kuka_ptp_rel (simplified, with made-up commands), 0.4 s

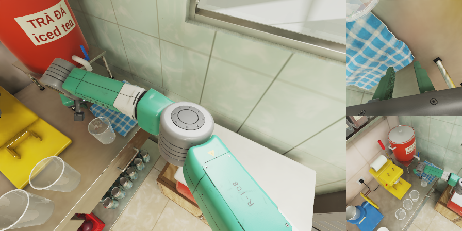R joints 40 81 -81 50 61 -74 44, 716 -223 844, 34 -21 -92, 54 84 1, 36. Torso joints 23. Base. Camera 237 -61 1325, 29 -48 -83, -85 -52 0

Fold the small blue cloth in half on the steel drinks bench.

PTP_REL {A1 -8.14, A2 -1.78, A3 0.50, A4 -13.53, A5 -2.64, A6 7.82, A7 -1.17}
